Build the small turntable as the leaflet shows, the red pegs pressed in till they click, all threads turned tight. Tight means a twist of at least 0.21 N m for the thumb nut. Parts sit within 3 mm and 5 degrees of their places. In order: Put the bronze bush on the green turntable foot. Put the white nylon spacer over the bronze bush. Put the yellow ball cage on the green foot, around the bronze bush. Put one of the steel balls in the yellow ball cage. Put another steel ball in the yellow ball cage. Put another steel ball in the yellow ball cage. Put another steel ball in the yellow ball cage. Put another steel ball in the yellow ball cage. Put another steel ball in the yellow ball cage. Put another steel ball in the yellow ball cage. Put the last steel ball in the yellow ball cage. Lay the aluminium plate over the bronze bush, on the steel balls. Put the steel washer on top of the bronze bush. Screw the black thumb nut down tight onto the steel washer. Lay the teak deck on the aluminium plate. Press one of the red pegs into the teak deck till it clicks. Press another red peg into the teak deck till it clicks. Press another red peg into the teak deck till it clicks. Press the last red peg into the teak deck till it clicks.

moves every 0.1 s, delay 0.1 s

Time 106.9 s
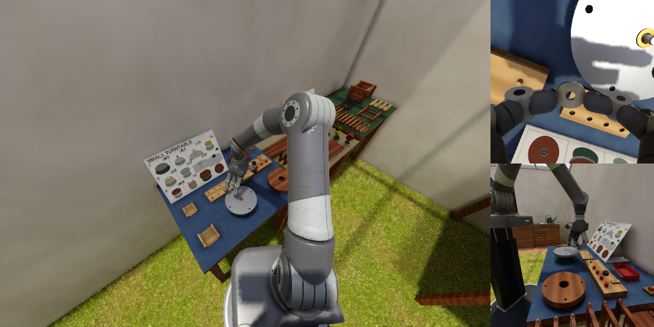C549 R494696387500600501450501413025t500473658i530595676m500521660r470595676e539555335

R502502459499496499500
R502505466499497499500
R501507472499497500500
R501509482
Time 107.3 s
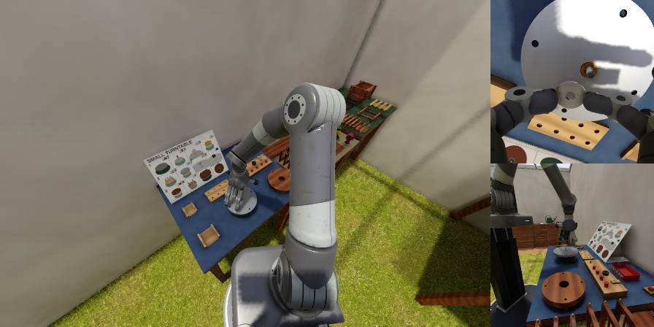C549 R495697367500600501455501411025t500473658i530595676m500521660r470595676e537547327

R501511491
R500508497
R500502499
hold
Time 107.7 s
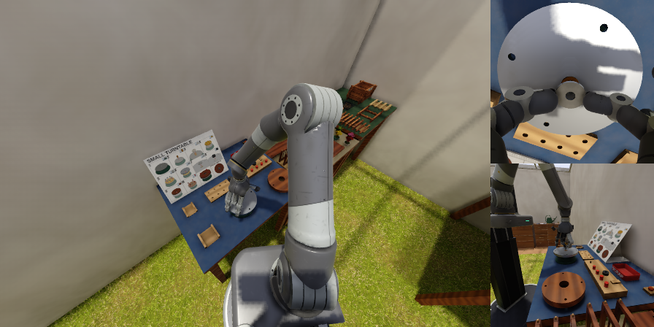C549 R495700363500600500456500410025t500473658i530595676m500521660r470595676e536548328

hold
R500501500
hold
R500503500
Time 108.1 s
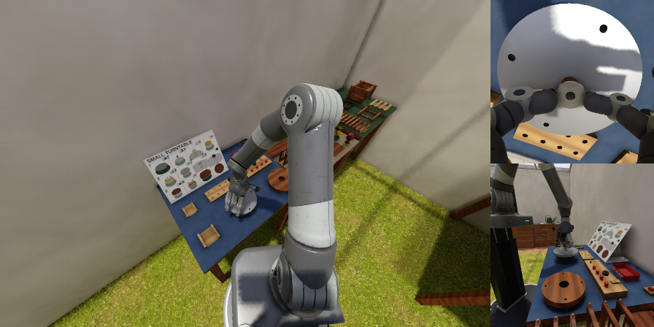C549 R495700363500600500456500410025t500473658i530595676m500521660r470595676e536548328

R500504501
R500505501
R500504500
R500503499
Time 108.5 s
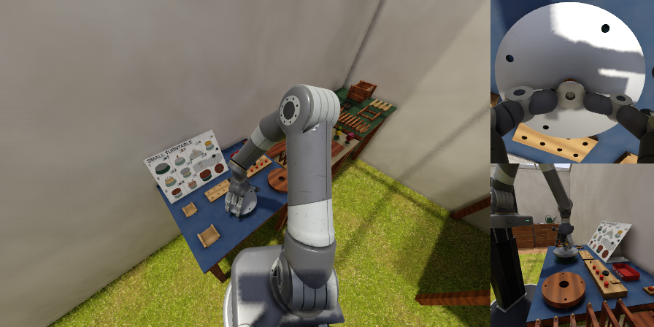C549 R495702363500600500456500410025t500473658i530595676m500521660r470595676e535549329

R500501500
hold
hold
R500503500
